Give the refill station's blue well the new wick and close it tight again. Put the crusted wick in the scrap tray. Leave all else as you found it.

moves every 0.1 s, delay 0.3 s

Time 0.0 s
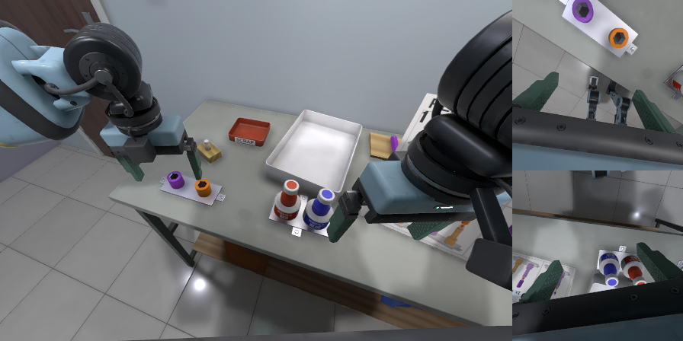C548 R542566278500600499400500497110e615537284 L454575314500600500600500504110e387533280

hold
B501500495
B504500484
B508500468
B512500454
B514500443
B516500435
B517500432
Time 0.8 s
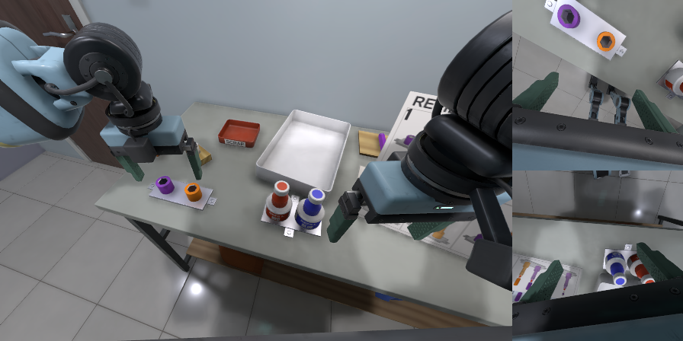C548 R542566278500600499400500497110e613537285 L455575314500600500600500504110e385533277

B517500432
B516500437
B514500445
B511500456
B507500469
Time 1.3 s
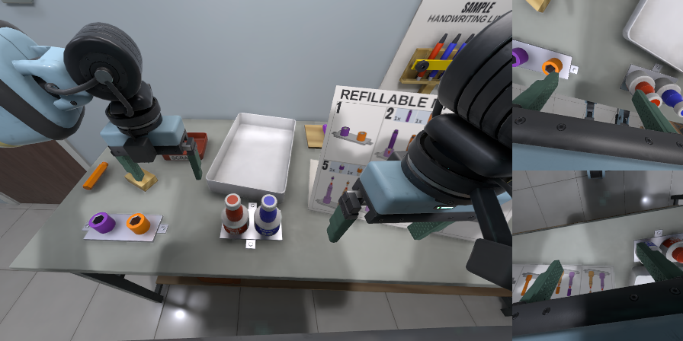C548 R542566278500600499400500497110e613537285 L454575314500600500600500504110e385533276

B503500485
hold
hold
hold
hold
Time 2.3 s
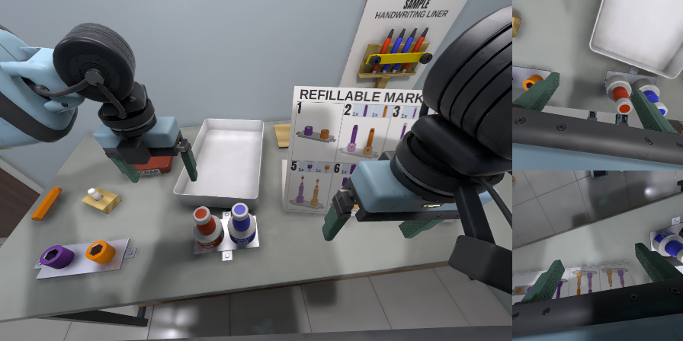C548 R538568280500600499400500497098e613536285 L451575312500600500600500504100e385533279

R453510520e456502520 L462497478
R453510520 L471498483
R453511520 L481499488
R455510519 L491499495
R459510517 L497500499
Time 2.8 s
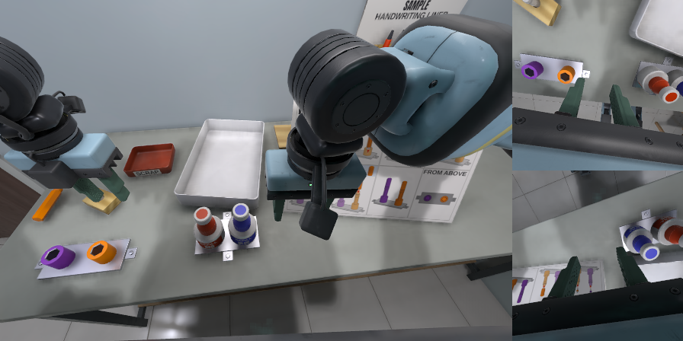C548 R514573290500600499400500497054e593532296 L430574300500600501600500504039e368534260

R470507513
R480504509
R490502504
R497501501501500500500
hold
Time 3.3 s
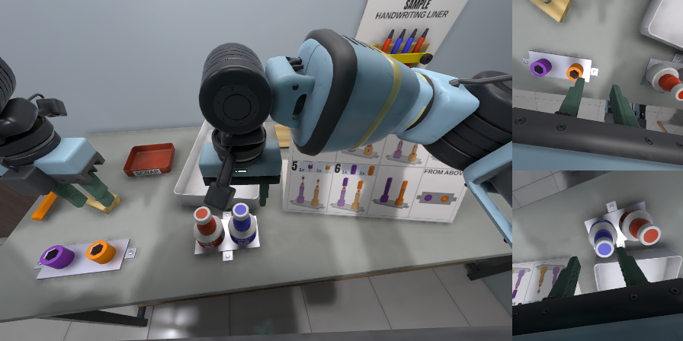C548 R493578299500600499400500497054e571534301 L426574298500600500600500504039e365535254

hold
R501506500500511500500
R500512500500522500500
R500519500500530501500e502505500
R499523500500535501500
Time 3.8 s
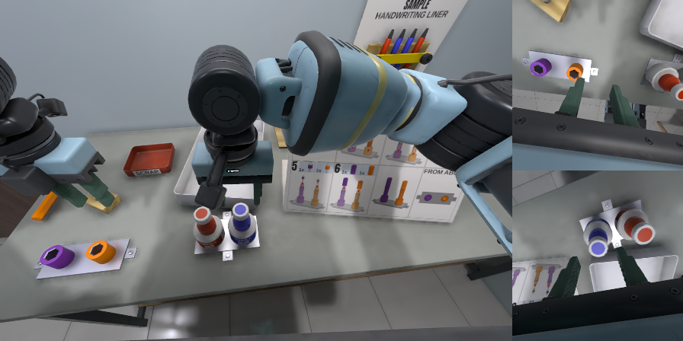C548 R491578299500600500400500499054e568534301 L426574298500600500600500504039e365535255

R500525500500536500500
R500525500500536500500
R500525500500535500500
R500524500500533500500
R500519500500526500500
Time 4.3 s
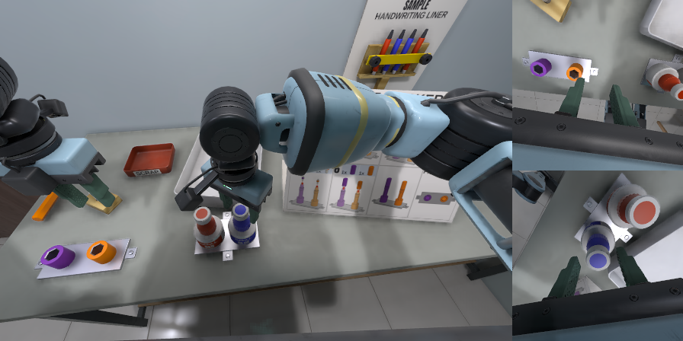C548 R491590300500600500418500557054e569539301 L426574298500600500600500504039e365535255

R500513500500517500500e500504500
R500507500501509500500
hold
hold
hold
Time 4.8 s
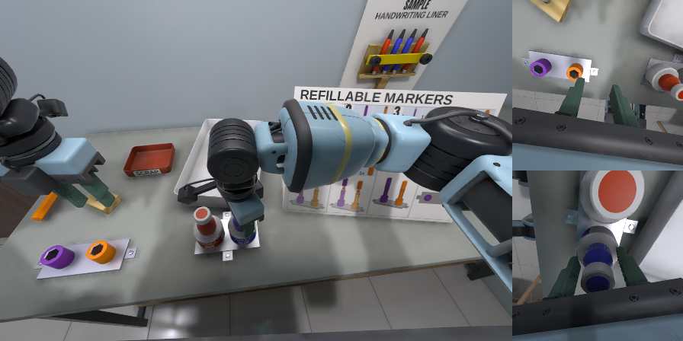C548 R491600300500600500454501589054e569545301 L426574298500600500600500504039e365535254

R499500499
R499500499500500500475
R499500499
hold
R500500499499500500500
R500500499499499500500
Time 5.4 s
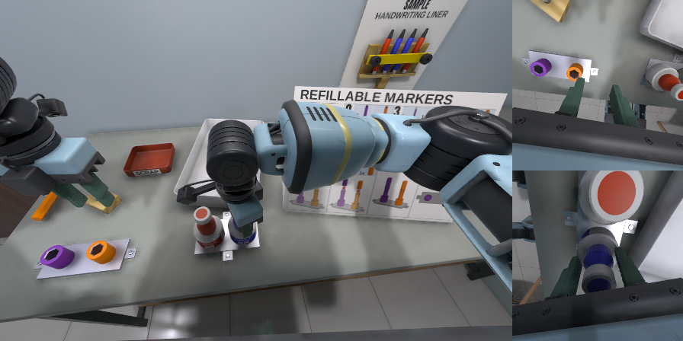C548 R491600299500600500455500589043e569545301 L426574298500600500600500504039e365535255

R500500499500494500500
R500500499500486500500
R500500499499469500500
R500500499499453500500
R500500499499447500500e500498500
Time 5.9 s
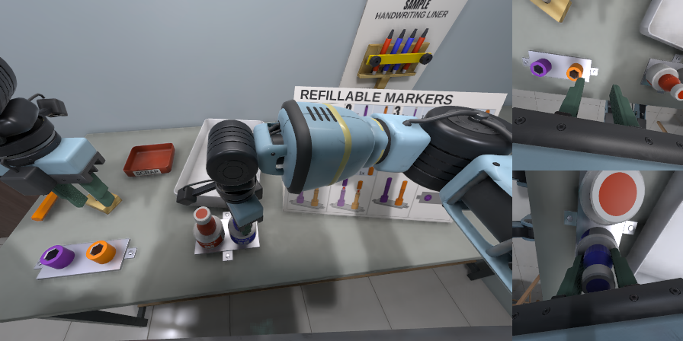C548 R491600299500600500450500587038e569545301 L426574298500600500600500504039e365535254

R500500499500446499500
R500500499500446499500
R499499500499447499500e499498500
R499499500499447499500
R499499500500447499500
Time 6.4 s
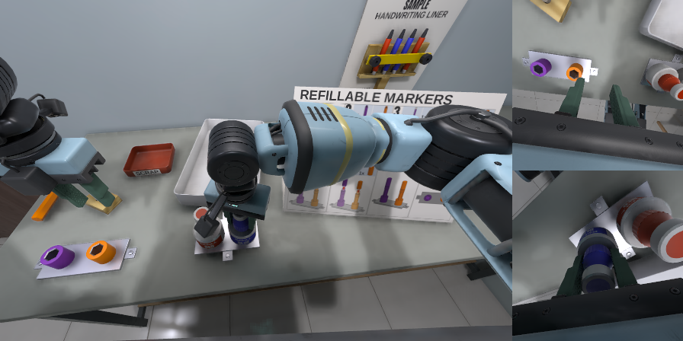C548 R491600299499600501401499516038e569545301 L426574298500600500600500504039e365535254

R499499500500447499500e498496501
R499498500500447499500
R498498499500447500500
R498498499500447500500e498496500
R498498499500447500500
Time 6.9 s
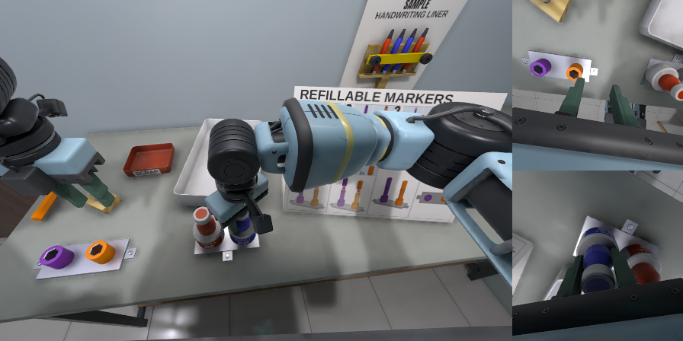C548 R491600299500600499434499425038e569543301 L426573297500600500600500504039e364535254

R498497499500447500500
R498497499500446500500
R498497498500446500500e499496500
R498497498500446500500
R498497498500447500500
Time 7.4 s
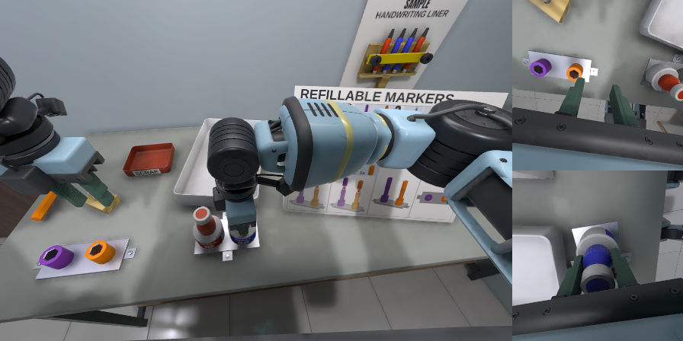C548 R491600299500600500527500404038e569543301 L426573298500600500600500504039e365535254

R498497498500447500500
R498497498500446500500e499496500
R499497498500447500500
R499497497500447500500
R499497497500447500500
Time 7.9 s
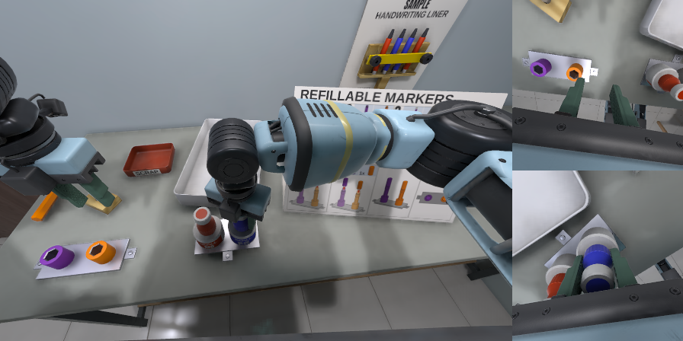C548 R491600300500600500596500472038e569543301 L426574298500600500600500504039e365535254

R499497497500447500500e499496500
R499497498500447500500
R500497498500447499500
R500497498500452499500
R500497498500459499500
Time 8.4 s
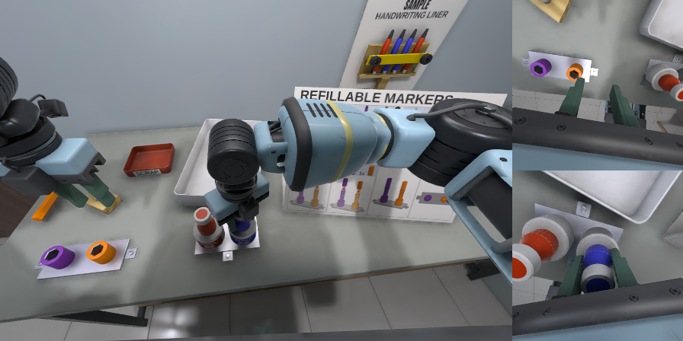C548 R491600300500600500575500566038e569543301 L426574298500600500600500504039e365535254

R500497498500475500500
hold
hold
hold
R500498499500505500512
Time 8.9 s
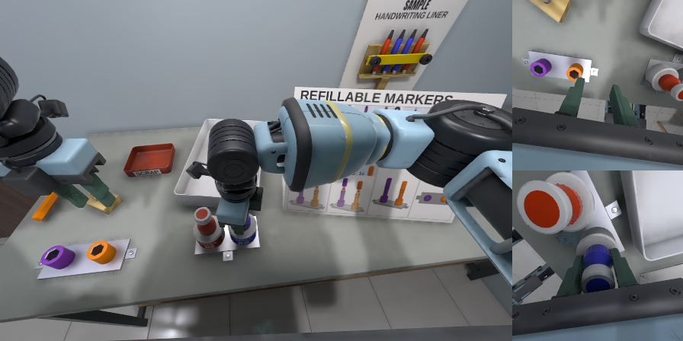C548 R491600299500600500516500599038e569543301 L426574298500600500600500504039e365535254

R500499499500513500500e499496501
R500500499500530500500
R500500500500545500500
R500499501500552500500
R500500501500553500500e500499499
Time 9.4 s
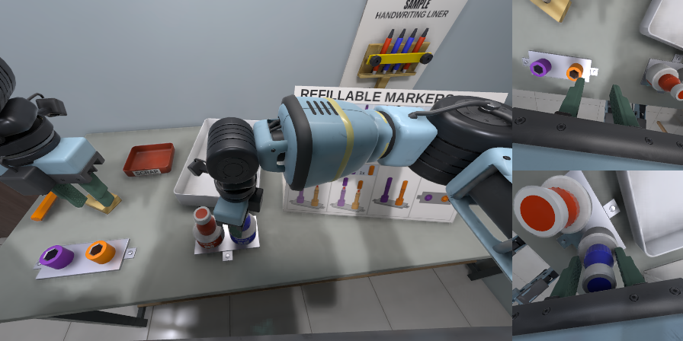C548 R491599299500600500529500596050e569541301 L426573297500600500600500504039e365534254

R500500501500553500500
R500501500500553500500
R500502499500553500500e500501501 L500501499499500500500
R500499500500553500500
R500499500500553500500 L500499500
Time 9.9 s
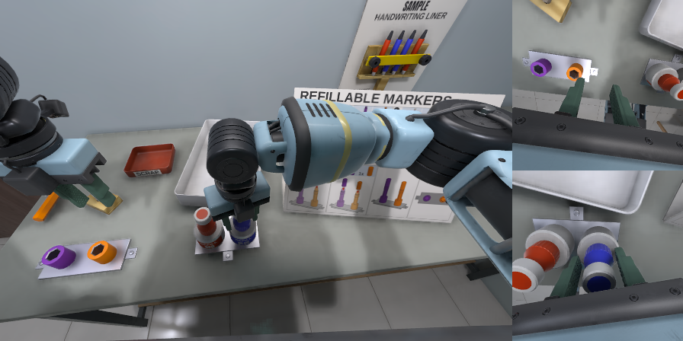C548 R491601300500600500596500529050e569543301 L426574298500600500600500504039e365535255

R500499500500553500500e500499500
R500500500500553500500
R500500500500553500500
R500501500500553500500
R500500500500553500500e500499500
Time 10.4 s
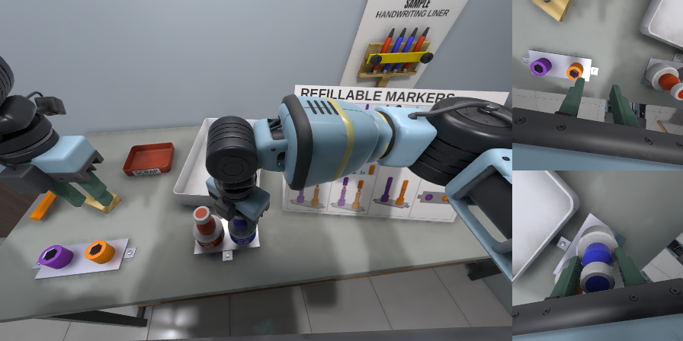C548 R491599299500600500575500434050e569542301 L426573297500600500600500504039e365535255

R500500500500553500500
R500500500500553500500
R500500500500552500500e500500500
R500500500500553500500
R500500500500554500500
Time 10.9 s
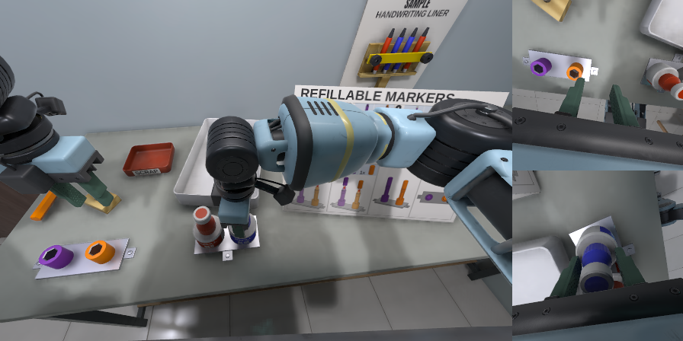C548 R491599299500600500484500401050e569543301 L426573297500600500600500504039e365535255

R500500500500554500500e500500500
R500500500500553500500
R500500500500553500500
R500500500500553500500
R500500500500553500500e500499500
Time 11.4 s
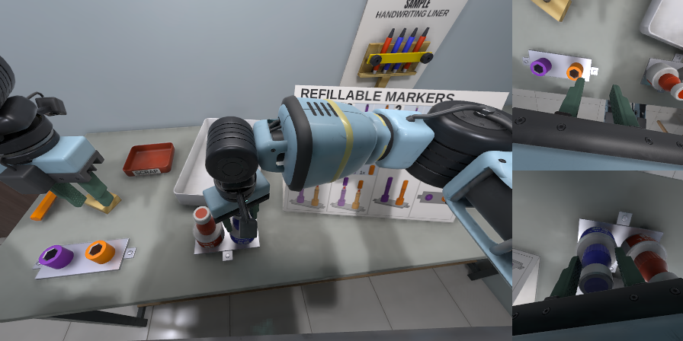C548 R491599299500600500408500461050e569543301 L426573297500600500600500504039e365535255

R500500500501553500500
R500500500501552500500
R500500500500548501500
R500500500500540501479e501499500
R500500500500520500500
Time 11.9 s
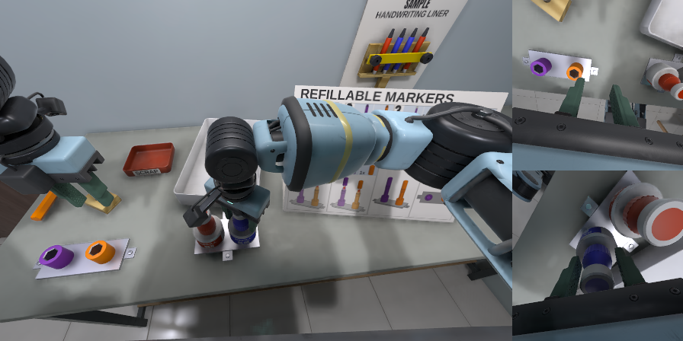C548 R491599299500600500418500557050e568544301 L426573297500600500600500504039e365535255

R500500500500497500500
R500500500500472500500
R500500500500455500500
R500500500500449500500
R500500500500447500500e499497500
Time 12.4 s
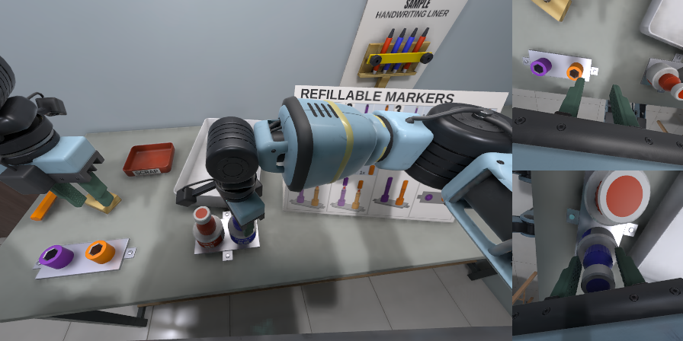C548 R491599299500600500442500582048e569544301 L426573297500600500600500504039e365535255

R500500500500447499500
R499499500500446499500
R499499500500447500500
R499499500500447500500e499496500
R499499500500446499500
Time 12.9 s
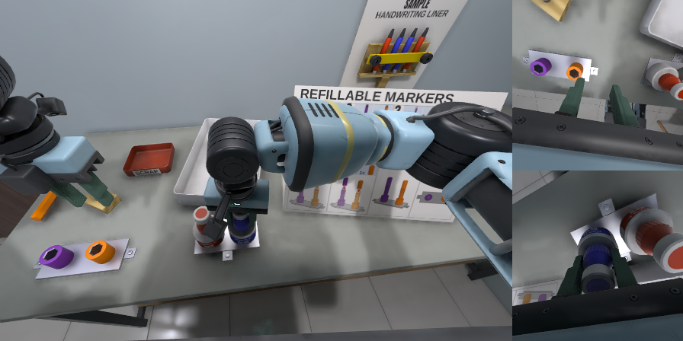C548 R491599299500600500400500497038e569544301 L426573297500600500600500504039e365535255

R498498500500447499500
R498498500500447499500
R498498500500447500500e498496500
R498498500500447500500
R498497500500446500500
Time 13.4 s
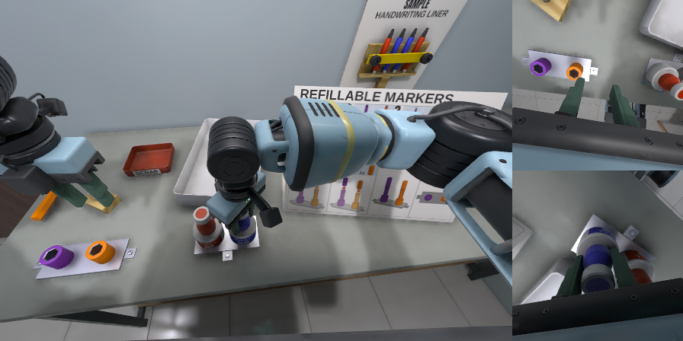C548 R491599299500600500449500414038e569543301 L426573297500600500600500504039e365535255

R498497499500446500500
R498497499500447500500e499496500
R498497499500446500500
R498497499500447500500
R498497498500447500500
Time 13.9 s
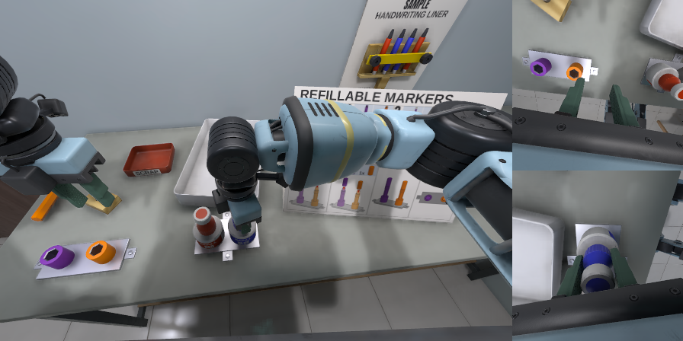C548 R491599299500600500546500411038e569543301 L426574298500600500600500504039e365535255

R498497498500447500500e499496500
R498497498500446500500
R499497498500447500500
R499497498500446500500
R499497498500447499500
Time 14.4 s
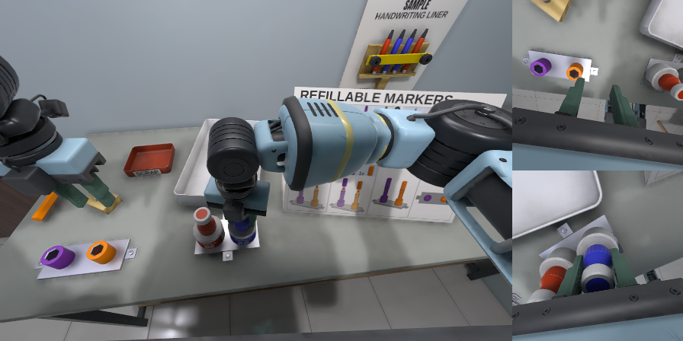C548 R491600300500600500600500491038e569543301 L426574298500600500600500504039e365535255

R499497498500446499500e498495501
R500497498500447499500
R500497498500451499500
R500497499500459499500
R500497499500475499500
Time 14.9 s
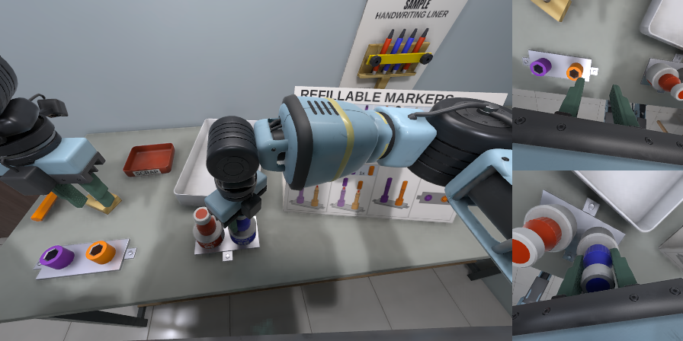C548 R491599299499600500560500580038e569542301 L426573297500600499600500504039e365534254

hold
hold
hold
R500498499500505499513
R500500499500513500500e499496500
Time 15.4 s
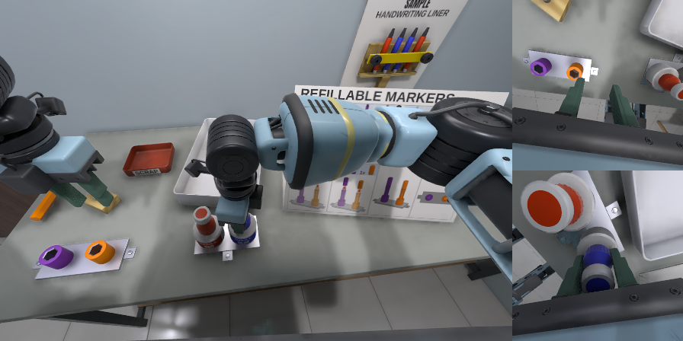C548 R491599299499600500515500599038e569542301 L426573297500600500600500504039e365535254

R500500499501529500500
R501501500500545499500
R500501500500552500500
R500500500500553500500e500500500
R500500500500553500500
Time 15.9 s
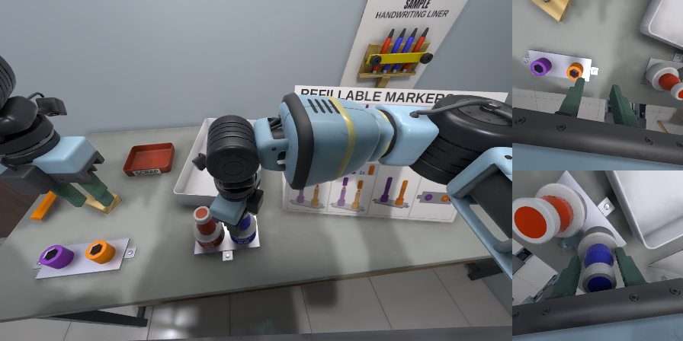C548 R491599299499600500546500589051e569541301 L426573297500600500600500504039e365535255

R500500501500553500500
R500500500500553500500e500500500
R500500500500553500500
R500500500500553500500
R500500500500553500500e500500500
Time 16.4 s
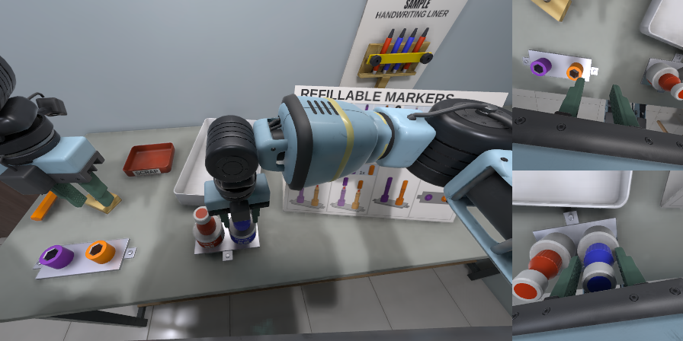C548 R491599299500600500600500508051e569543301 L426573297500600500600500504039e365535255

R501500500500552500500
R500500500500553500500
R500500500500553500500e500500500
R500500500500554500500
R500500500500553500500
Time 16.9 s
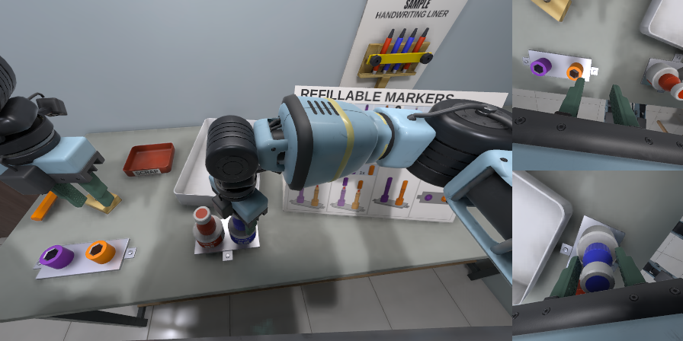C548 R491599299500600500560500420051e569543301 L426573297500600500600500504039e365535255

R500500500500553500500e500500500
R500500500500553500500
R500500500500553500500
R500500500500553500500e500500500
R500500500500553500500
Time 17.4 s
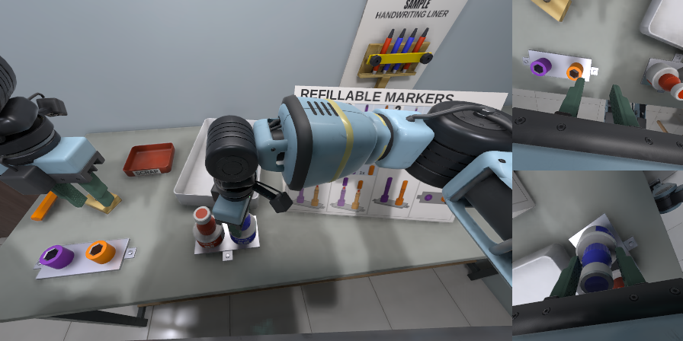C548 R491599299500600500464500407051e569543301 L426573297500600500600500504039e365535255

R500500500501552500500
R500501500501553500500e500501500
R500500500500553501500
R500500500500553501500
R500500500500553500500e500500500
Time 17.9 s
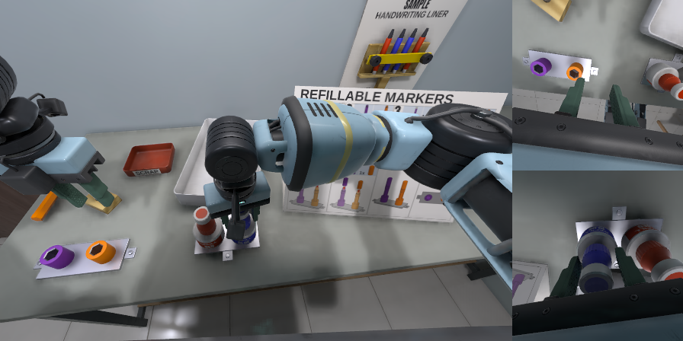C548 R491599299500600500402500481051e568544301 L426573298500600500600500504039e365535255

R500500500500553500500
R500500500500548500500
R500500500500540500478
hold
R500500500500496500500
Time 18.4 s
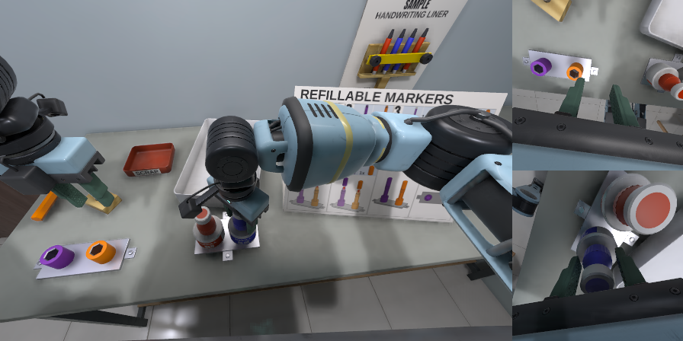C548 R491599299500600500431500572051e569545301 L426573298500600500600500504039e365535255

R500500500500472500500e500496500
R500500500500455500500
R500500500500448500500
R500500500500447500500e500498500
R499500500500447500500
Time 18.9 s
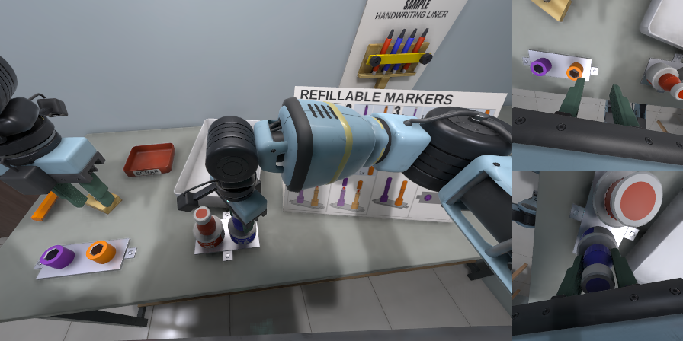C548 R491599299500600500429500571039e569546301 L426574298500600500600500504039e365535255

R499499500500447500500
R499499500500447500500e499498500
R499499500500447500500
R499499500500446500500
R499498500500446499500e498496501
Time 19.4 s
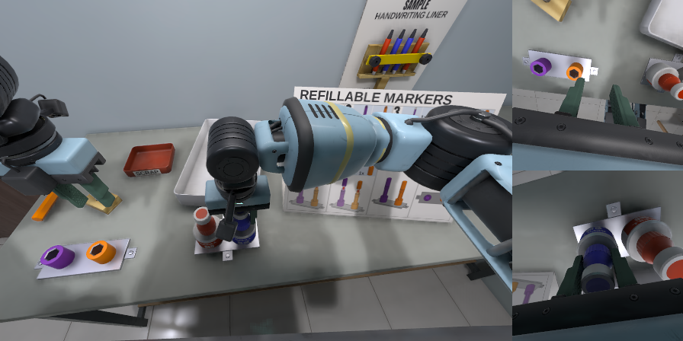C548 R491599299500600500402500478039e569545301 L426574298500600500600500504039e365535255

R498498500500447499500
R498498500500447500500
R498498500500447500500e499496500
R498497500500447500500
R498497499500447500500
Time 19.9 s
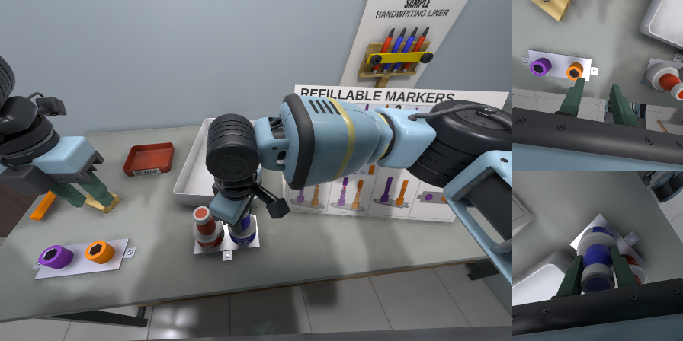C548 R491598299500600500467500406039e569543301 L426573297500600500600500504039e365535255

R498497499500447500500
R498497499500446500500e499496500
R498497499500446500500
R498497499500447500500
R498497499500447500500
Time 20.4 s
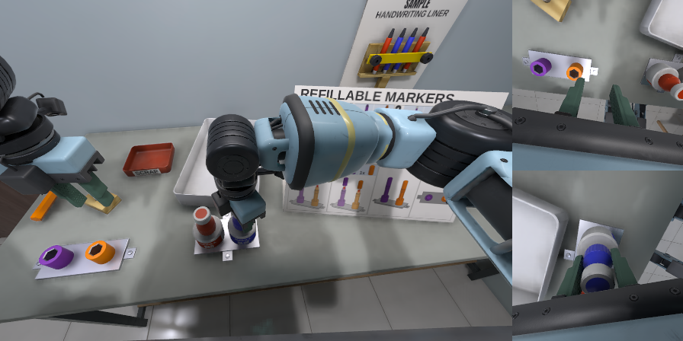C548 R491598299500600500562500422039e569543301 L426573297500600500600500504039e365535255

R499497498500446500500e498496500
R499497498500446499500
R499497498500447499500
R499497498500447499500
R499497499500446499500e498496500
